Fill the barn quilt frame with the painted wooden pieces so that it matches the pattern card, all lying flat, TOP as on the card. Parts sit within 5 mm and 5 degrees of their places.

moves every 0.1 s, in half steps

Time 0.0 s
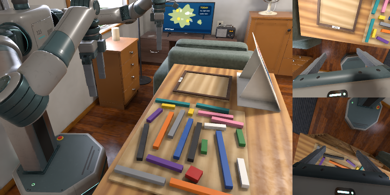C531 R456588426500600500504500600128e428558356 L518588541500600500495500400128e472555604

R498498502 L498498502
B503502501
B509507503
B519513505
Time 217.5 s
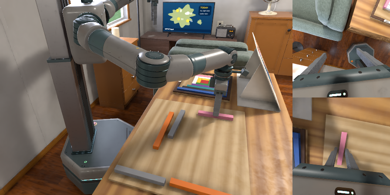C531 R579640452499600500469499405033e505566409 L515577645500600500507500400128e466538707

R498514500
hold
hold
R498500500502500500485
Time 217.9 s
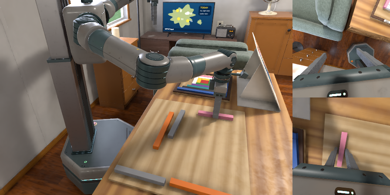C531 R578642452499600500469499405033e505567409 L515577645500600500507500400128e466538707

hold
hold
hold
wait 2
R498460500
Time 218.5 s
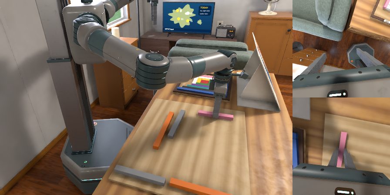C531 R578643452499600500469500405021e505567409 L515577645500600500507500400128e466538707

R498424504500498498500e506464500
R497400522500484498500
R492404544500470500500
R488424573500458500500
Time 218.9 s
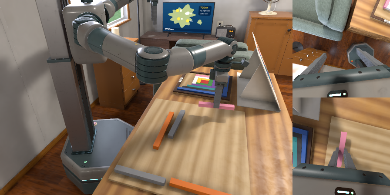C531 R578629455500600500476500403021e506561409 L515577645500600500507500400128e466538707

R487444591500454500500
R485464607500452500500
R484478613500452500500
R482488615500452500500
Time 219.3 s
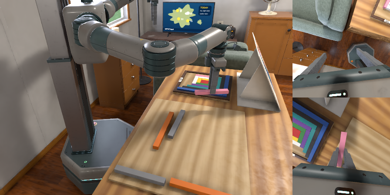C531 R576621472501600500504500400021e512558415 L515577645500600500507500400128e466538707

R482494615500452500500
R482496617500452500500
R482498617500452500500
R482498617500452500500e554498573
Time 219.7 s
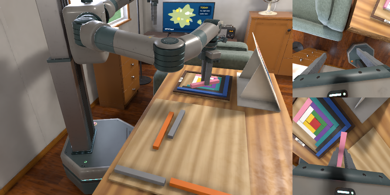C531 R573621492501600500533499406021e521559425 L515577645500600500507500400128e466538707

R482498617502452500500e550498574
R482498617502452500500e548496576
R482498617502452500500
R482500615500452500500
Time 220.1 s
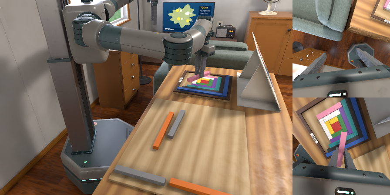C531 R570621510501600500556500417021e529558438 L515577645500600500507500400128e466538708

R482500615500452500500
R484504611502454500500
R483506605502454500500
R485506593502452500500
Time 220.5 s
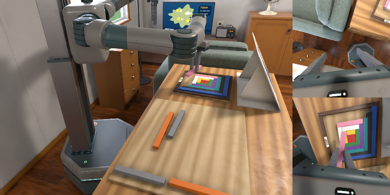C531 R567622533500600500579500439021e536559453 L515577645500600500507500400128e466538707

R486506579500454500500
R491504557500462500500
R494502536502474500500
R495500518502484500500
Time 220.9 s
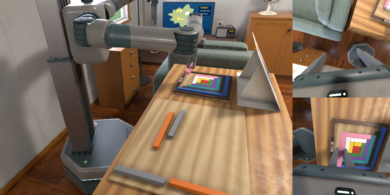C531 R565623544500600500591500458021e539559463 L515577645500600500507500400128e466538707

hold
hold
hold
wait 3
R498498496
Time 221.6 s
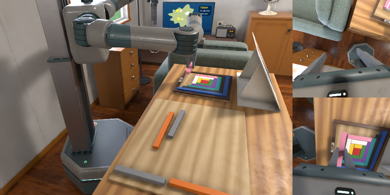C531 R565623545500600501593500463021e539559464 L515577645500600500507500400128e466538707

hold
hold
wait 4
R500536496
R500570494498502500500
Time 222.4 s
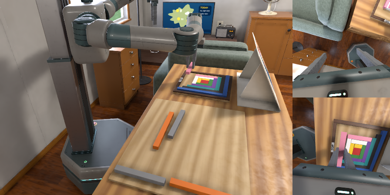C531 R565623545500600501593500463021e539560464 L515577645500600500507500400128e466538707

R500592494
R500584496
R498562496
R496540496
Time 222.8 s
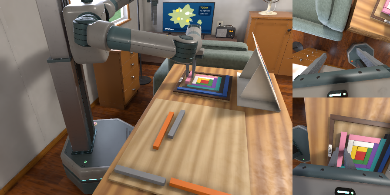C531 R565639545499600499592500462021e538568464 L515577645500600500507500400128e466538707

R496520494
R496510494
R496504494
R496500494
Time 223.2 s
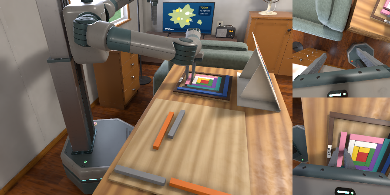C531 R565642544500600500592500462021e538570463 L515577645500600500507500400128e466538707

hold
hold
hold
R498500496500500500505
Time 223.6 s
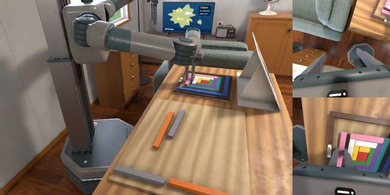C531 R565642544500600500593500462021e538570463 L515577645500600500507500400128e466538707

hold
hold
hold
R500496500500500496500
R498492500495498484500
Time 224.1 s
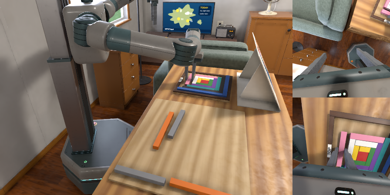C531 R565642543500600499592500462026e538570463 L515577645500600500507500400128e466538707

R498488498488498471500
R498488498486498463500
R500490496486500463500
R510494493491500474500
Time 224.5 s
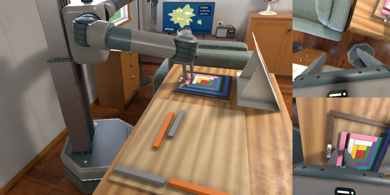C531 R565641543517598494591482463026e538568464 L515577645500600500507500400128e466538707

R519496489493500486500
R521498489
R515498489
R508498494
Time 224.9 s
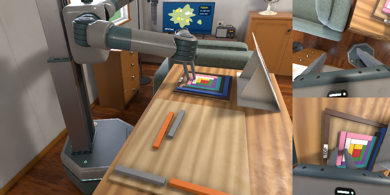C531 R568640542525596490589473464026e539567465 L515577645500600500507500400128e466538707

hold
R496498500
R492496502502500500500
R490478503504502504500
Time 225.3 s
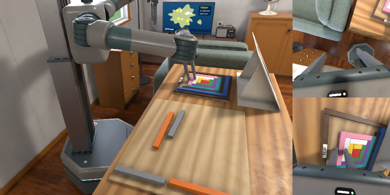C531 R568640542525596490589473464026e539567465 L515577645500600500507500400128e466538707

R490458495506506508500
R478446461509514512500
R460448424511522511507e478472419
R446458391511526511500
